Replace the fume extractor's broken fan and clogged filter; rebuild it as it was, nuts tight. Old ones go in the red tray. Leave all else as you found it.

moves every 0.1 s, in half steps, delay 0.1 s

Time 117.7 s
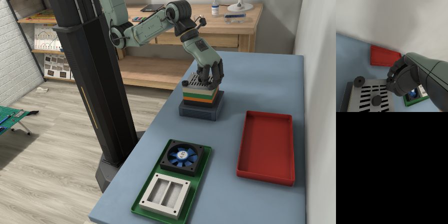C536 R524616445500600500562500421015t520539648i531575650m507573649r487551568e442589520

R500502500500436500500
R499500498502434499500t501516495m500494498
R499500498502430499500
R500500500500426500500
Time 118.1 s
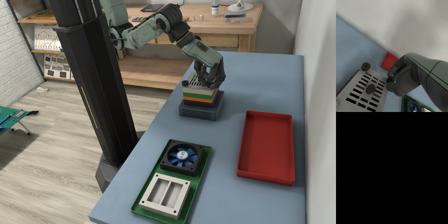C536 R524616445500600500592500461016t519539648i531575650m508573649r486551567e443589515

R500500500501424502500
R500500500501418502500
R500500500502416499500
R500500500502426499500
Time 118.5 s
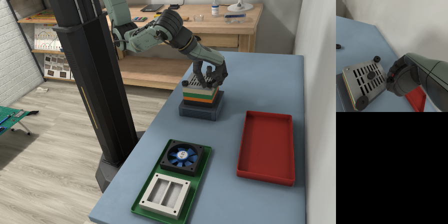C536 R524616445500600499598500519016t519539648i531575650m508573649r486551567e450585503

R500498500501442502500
R500496500501468502500
R501494502
Rt502515496
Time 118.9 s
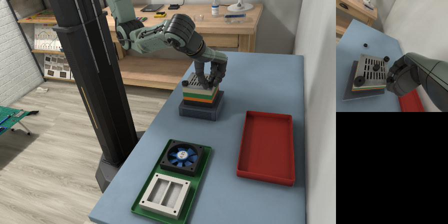C536 R524615445500600500581500559016t519539648i531575650m508573649r486551567e456580492

R498496501
hold
hold
hold
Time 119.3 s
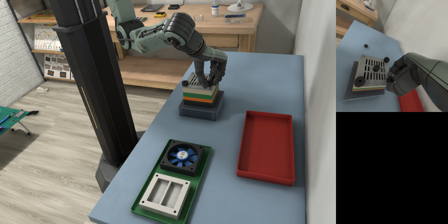C536 R524615445500600500581500559016t519539648i531575650m508573649r486551567e457580492

Rt501514496i498492498m500495498
R500498500t501513496
R500490500
R500482500
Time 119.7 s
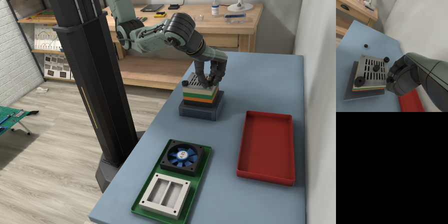C536 R524615445500600500581500558016t519539648i531575650m508573649r486551567e457580492

R501474502
R506472503500502500500
R519480512500508500500
R535492524500516500500
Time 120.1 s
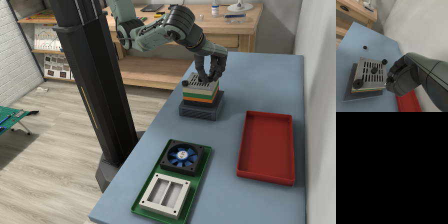C536 R524610445500600500582500558016t519539648i530575650m508573649r486551567e457580491

R558498541500526500500
R576502553500536500500
R590510561500542500500
R596524567500544500500
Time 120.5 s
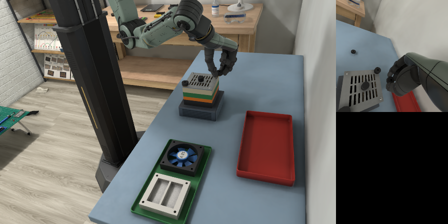C536 R536609453500600500591500541016t519539648i530575650m508573649r486551567e459582497

R598544566499544498500
R598564566498546497500
R596580567498546497500
R596588567498544497500
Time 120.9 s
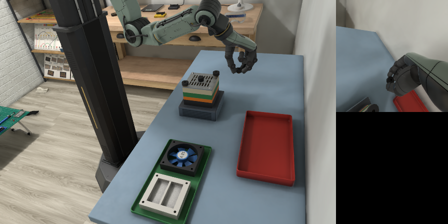C536 R558618468499600501600501509016t519539648i530575650m508573649r486551567e461584508

R591592563498542497500
R580590555498538497500
R558582541498528497500
R536570527498518497500
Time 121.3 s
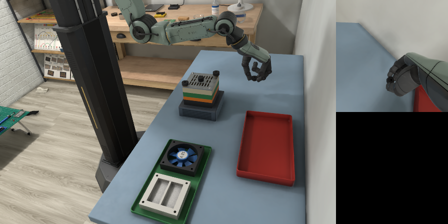C536 R577637481499600501597502477016t519539648i530575650m508573649r486551567e467583515

R517550513
R505530504
R500516500499502498500t501512496m500496498
hold
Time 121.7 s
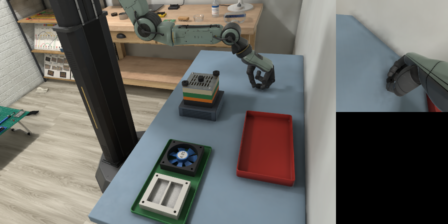C536 R582649485500600500595500470016t519539648i530575650m508573649r486551567e471582516

hold
Rt502515496i499490497m500494498
Rt502518495m500493498
Rt502519494i498489496m500493497
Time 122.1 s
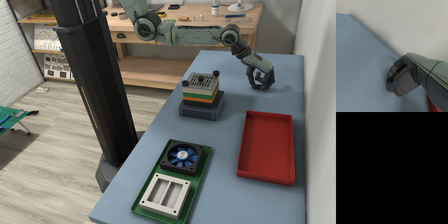C536 R582649485500600500595500469016t519539648i531575650m508573649r486551567e471582516

R499502498m500493497
R501502497t502516495
Ri499490497m500494498
hold
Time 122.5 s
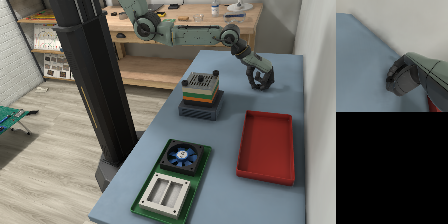C536 R582650485500600500595500469016t519539648i530575649m508573649r486551567e471582516

hold
R500502500t501512497i498493498m500496499
Rt500503499i499498499m500499499
Rt500499500i500501500m500500499
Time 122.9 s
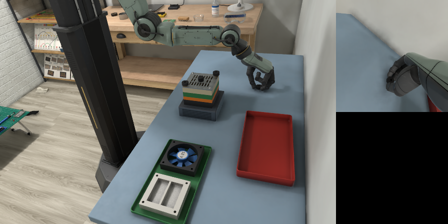C536 R582650485500600500595500469016t519539648i531575650m509573649r486551567e471582516

Rm500501500
Ri500501500
Rt500499500i500501500m500501500
Rt500497500i500503500m500504500
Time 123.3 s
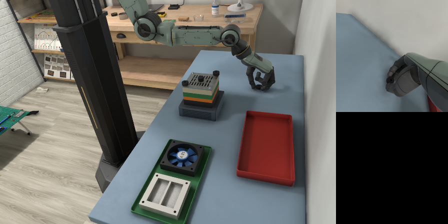C536 R582650485500600500595500469019t519537648i531577650m509574649r486551567e471582516

Rt500491500i500507500m500509500r500499504
Rt500488500i500508500m500510500r500499506
Rt500488500i500505500m500506500r500499506
Rt500492500i500503500r500499507
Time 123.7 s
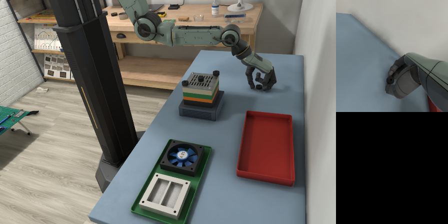C536 R582650485500600500595500469033t519530648i531583650m509583649r487550571e471582516

Rm500500501r500499506
R500498500t500501501i500501501r500499505
R500490500t501508500i500498500m499498500r500499502
R500476500t501517498i499493499m499494498r500500497
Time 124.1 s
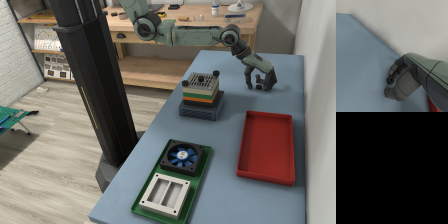C536 R582650485500600500595500469043t519523648i531586650m509585650r487549579e471582516

R497456499t502522495i499489498m499491497
R489436497500506500500t499496501i500502501m500502501r500500501
R471422489500518500500
R450414480500528500500
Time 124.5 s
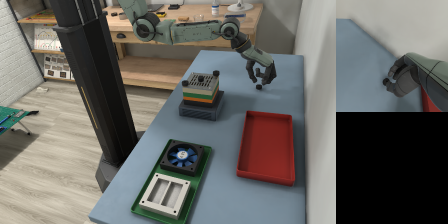C536 R581640484500600500594500467019t521540646i530578649m508579648r487549577e469583517

R427414473501540502500i500502500r500500501
R410416468501550502500
R398422464501558502500
R392428460499562503500
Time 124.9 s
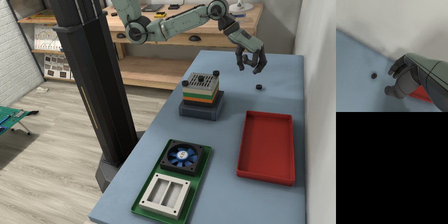C536 R566622479501600500581499441037t519528649i531584650m508584650r487549579e459586519

R389444460499562503500
R389462460500562504500
R388482458500564504500
R388494458500564504500
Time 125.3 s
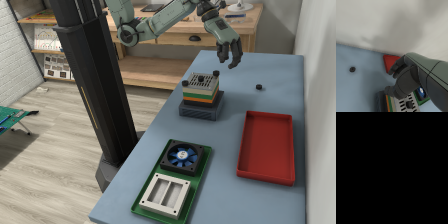C536 R542609470502600500546499411037t519528649i531585650m508584650r487549579e450588522

R389500460500564504500
R389502460499562503500
R396500463499558503500
R408500468499552503500
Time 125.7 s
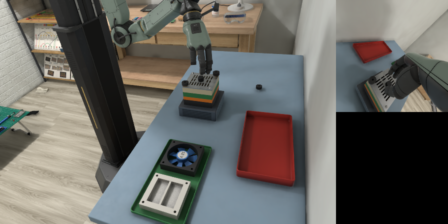C536 R518608461502600500500500400037t519528649i531585650m508584650r487549579e443589524

R432502474500540504500
R456502484500526504500
R479500491499514503500
hold
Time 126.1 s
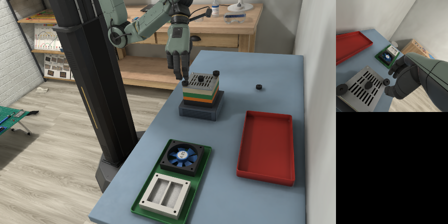C536 R503608456501600500471500404037t519528649i531585650m508584650r487549579e440590524

hold
hold
hold
hold
hold
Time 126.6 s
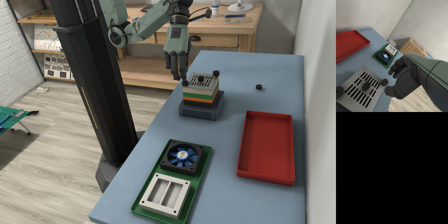C536 R502608456500600500468500405037t519528649i531585650m508584650r487549579e441590524

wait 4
R504520495
R508538493500498500500
R504538495
R502526499
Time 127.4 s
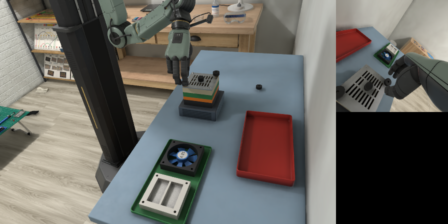C536 R503613455500600500469500405037t519528649i531585650m508584650r487549579e440590524

R500516500
R498510501t501504500i500498500m500498500
Rt501507500i500494500m500494500
Ri500491500m500491500
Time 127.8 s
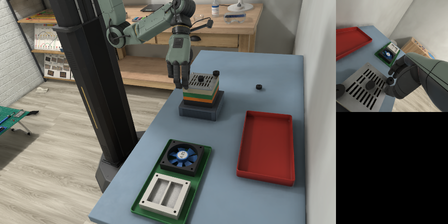C536 R503617455500600500469500405034t519530649i531583650m508583650r487549579e438590525

Rt500506500i500494500m500494500
Rt500505500i500494500m500495500
Rt500502500i500499500m500499500
Rt500507498i500496499m500496499r500500499
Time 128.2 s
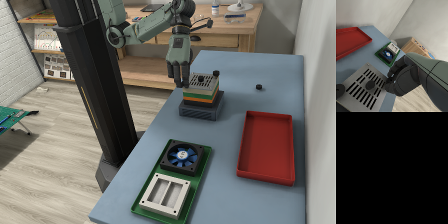C536 R503617455500600500469500405020t520536649i531575650m508575650r487549579e438590525

Rt501515495i499492497m500493497r500500496
R500500500500498500500t501518494i499491497m500492496
R500500500500482500500t501515495m500494497r500500496
R500500500500462500500t502516495i498491497m500492497r500500497
R500498500500442500500t501511497i499493498m500495498r500500497
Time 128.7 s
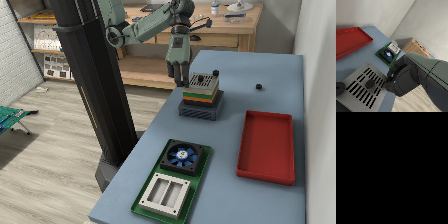C536 R503617455500600500475500403016t520538648i531574650m508573649r487549575e437590526

R500498500499430498500t501514496i499491498m500494498r500501497
R500500500499430498500t501516495i499490497m500493497r500501497
R500500500499434498500t501518495i498490497r500501497
R500498500501438497500t501516495r500501497
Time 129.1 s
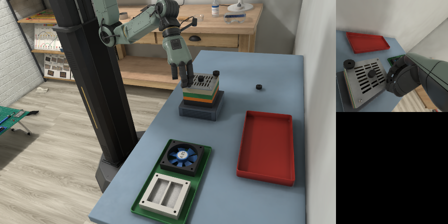C536 R503617455499600500523500403016t520538648i531574650m508572649r487549571e428590532

R500498500500440500500t501515496i498491498m499494498
R500500500500440500500t501514496i499492498r500501498
R500500500499440498500t500513496m500495498r500501499
R500500500500440500500t500511497i499493498m500496499
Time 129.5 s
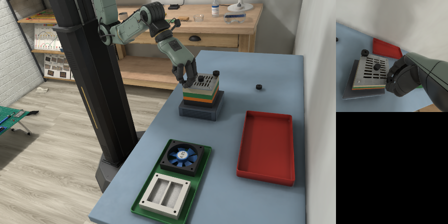C536 R503617454500600500565500424016t520538648i531574650m508572649r487551568e427590535

R500500500500438500500t500510498i499494498m500497499
R500500500502434499500t500509498
R500500500503432501500t500508498i499495498m500497499
R500500500501426502500t500507498m500498499
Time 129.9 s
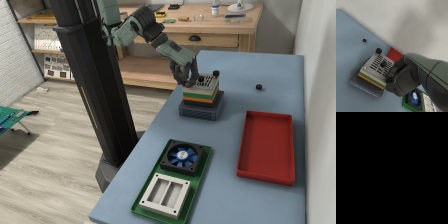C536 R503617454500600500593499462017t520537649i531574650m508572650r487551567e432590531

R500500500500424500500t500505499i499497499m500499499
R499500498500432500500t500502500i500499500m500499500
R499500498501452502500t501500500i500500501m500501500
R498500501503496501500t500499500i500501500
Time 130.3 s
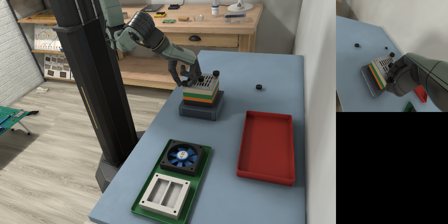C536 R503617454500600499599500516018t520537649i531575650m508573650r487551567e438589517

R498500501503538501500m500501500
R499500503500566500500t499499500i500501499m500501500
R499500503498578501500t500497500i500503500m500503500
R499500503498576501500t500495500i500505500m500507500r500499504
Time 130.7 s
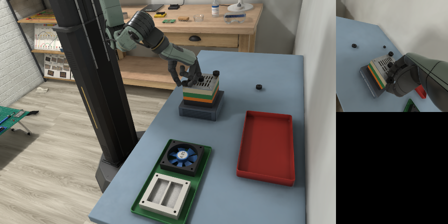C536 R502617454500600501600500497021t520535649i531576650m508575650r487551567e436590522

R500500500497570499500t500497500m500506500r500499506
R502498499497568499500m500503500r500499506
R500498500497564499500r500499506
R501500502497560499500t500504500i499497500m500498500r500498507
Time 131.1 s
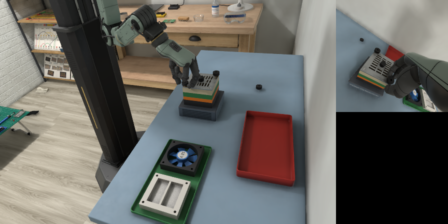C536 R502617454500600501584501445030t520531649i531581650m508581650r487550573e430590533

R501500502498560501500t500507500i500494500m500495500
R502498499498562501500i500494500m500495500
R502500499499556498500t500504500i500495500m500494500
R503500501499548498500t500507498i499496499m500497499r500500499
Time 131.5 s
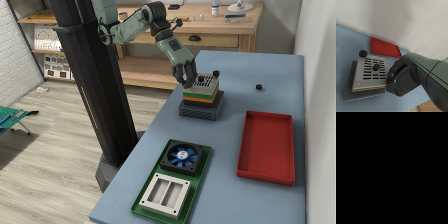C536 R502617455500600500550500413020t520537649i531576650m508577650r487548580e426590535

R500500500498518501500t502517494i499493497m500494496r500500497
R500500500499480503500t503521493i498491497m500493496r500500496
R499498498500454500500t503515496i499494498m500495498r500500496
R499498498500442500500t502517495i498492498m500494498r500500496
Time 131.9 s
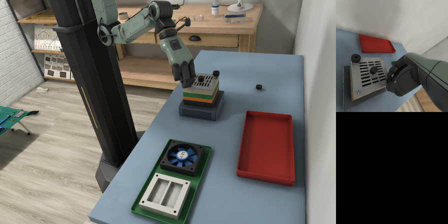C536 R503617455500600500538500408015t519539648i531574650m508574649r487548577e426590534

R499498498500440500500t502518494i499491497r500500497
R501498497500440500500t501516495r500500497
R502498499500440500500t501514495i499492497m500495498r500501497
R502498499502436499500t501513496i498493498m500496498r500501497
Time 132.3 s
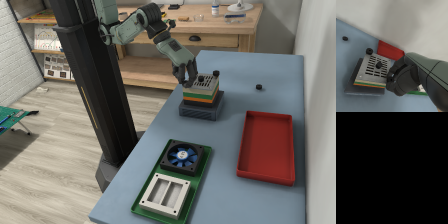C536 R502617455500600500574500433015t520540648i531574650m508574649r487548573e428590535

R501498497502434499500r500501497
R502498499500430500500t501514496r500501498
R502498499500424500500r500501498
R502498499502424499500t500509497i499495498m500497499r500501499
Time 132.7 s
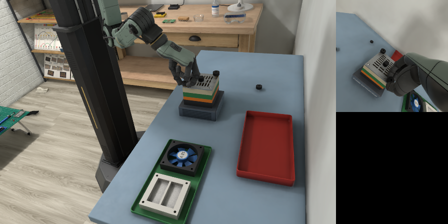C536 R502617454500600499597500477015t520539648i531574650m508574649r487550569e433590527

R502498499502434499500t500502500i500499500m500499500r500499501
R500498500503460501500t501500500i500501500m500501500
R500498500501504502500t501500500i500501500
R501498502501542502500t500500499i500501500m500501500
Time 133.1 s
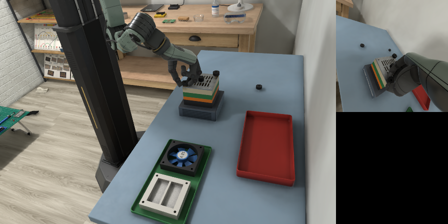C536 R502617454500600500597500523018t520538649i531575650m508574649r487549569e439589515

R499500503500566500500t499499500i500501500m500502500
R499500503500578500500t500497500i500504500m500504500
R501500502500576500500t500497500i500504500m500503500
R501500502497570499500
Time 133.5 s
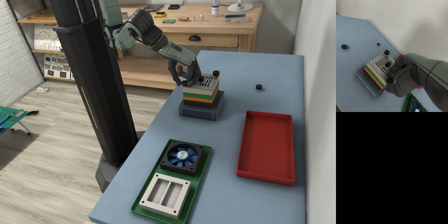C536 R502617454500600501598500479022t520535649i531577650m508577649r487549569e434590526

R500500500497566499500t500498500i500501500m500501500r500500505
R498500501498562501500m500501501r500499507
R501500502500560500500m500501501r500499507
R501500502500560500500r500500505
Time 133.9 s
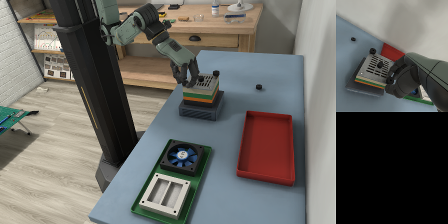C536 R502616454500600500575500434027t520533649i531580650m508579649r487549574e428590535

R501500502498560501500m500501500
R501500502498562501500r500500502
R503500501498562501500r500500501
R502500499500566500500t500503500i500496500m500496500
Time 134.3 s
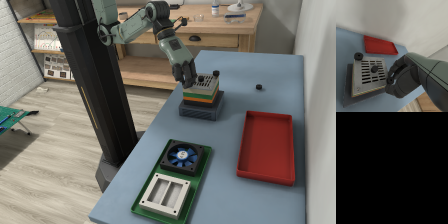C536 R502617455500600500537500407028t520533649i531580650m508580650r487548579e426590534

R502502499501570502500t500505500i500495500m500495500
R502502499501568502500i500495500m500495500
R503500501501558502500t500504500i500496500m500496500
R501500502501530502500t501507498i499497499m500497499
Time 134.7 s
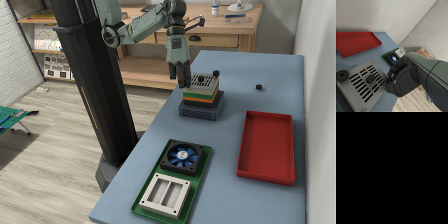C536 R503617455501600500487500401021t519536649i531575650m508576650r487548579e434590528

R500500500501492502500t502518494i498492497m500492496r500500497
R499500498501458502500t503525491i498488496m499488494r500500496
R497500499500438500500t503523492i499489496m499490495
R497498499500430500500t502525491i499488496m499489495r500500497
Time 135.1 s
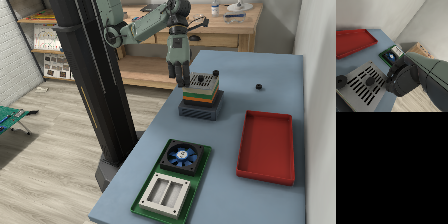C536 R503617455500600500488500401016t519538648i530574649m508573649r487548577e434590528

R497498499500430500500t502524492m500490496r500500497
R499498498499434498500t501523492r500500497
R500498500499436498500r500501497
R500498500499438498500t500522493i498489497m500491497r500501497
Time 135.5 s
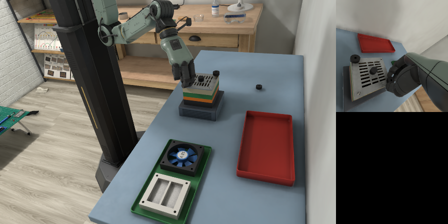C536 R503617455500600500538500408016t520538648i531574649m508573649r487548573e427590534

R499498498499440498500t500520494i498490497m500492497r500501497
R499498498502440499500r500501497
R499500498502440499500t500517495i498491497m500493497
R499500498500436500500t500515495i498492497m500494497r500502498
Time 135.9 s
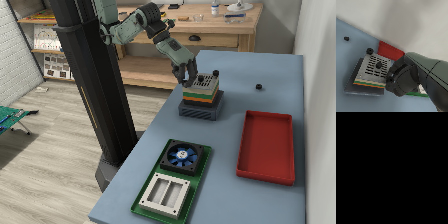C536 R502617455500600500576500435016t520538648i531574650m508573649r487550569e428590535

R500500500500434500500t499514496i498493498m500495498
R500500500500430500500t499513496i499493498
R499500498503424501500t499514496i499492498
R501500497503426501500
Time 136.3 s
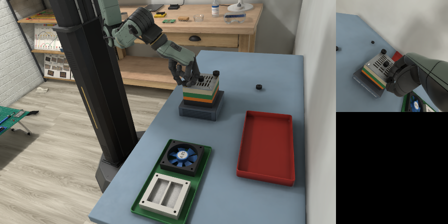C536 R502617454500600499598499480017t519538648i531574650m508574650r487552567e434590527

R501500497501436502500m499493497
R500498500501456502500
R500500500503480501500t500513496i499493498m500494498
hold
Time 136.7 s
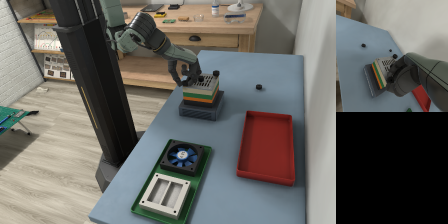C536 R502617454500600499596500526017t519538648i531574650m508573649r487552567e439589515

hold
R500500500501524502500t499509497i499495498m500496498
R500500500501548502500t500503499i500498499m500499499
R500500500498564501500t501500500i500501500m499500500
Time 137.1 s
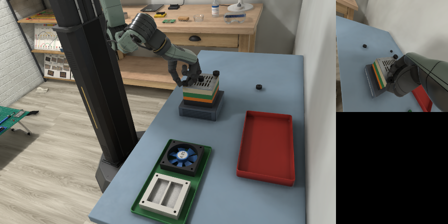C536 R502617454500600501598500522017t519538648i531574650m508574650r487552567e439589515

R498500501498574501500t501500500
R499500503499576498500t500499500i500501500m500501500
R501500502499570498500i500501500
R501500502498566501500t500497500i500504500m500503499
